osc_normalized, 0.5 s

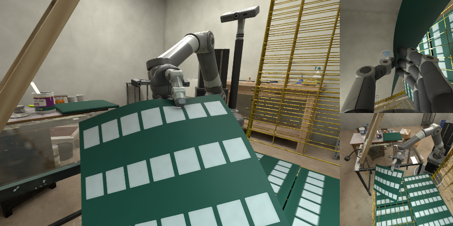R 812 -244 966, 92 26 -28, -28 -4 -96, 0, tips 0 -11 174, 30 11 179, 0 12 177, -30 11 179. Camera 1198 -249 1041, -97 -4 -24, -5 100 2

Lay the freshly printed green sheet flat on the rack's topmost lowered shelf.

[0.125, 0.240, -0.258, -0.002, -0.107, 0.531, 1.00, 0.000, 0.000, 0.000, 0.000, 0.000, 0.000, 0.000, 0.000, 0.000, 0.000, 0.000, 0.000]
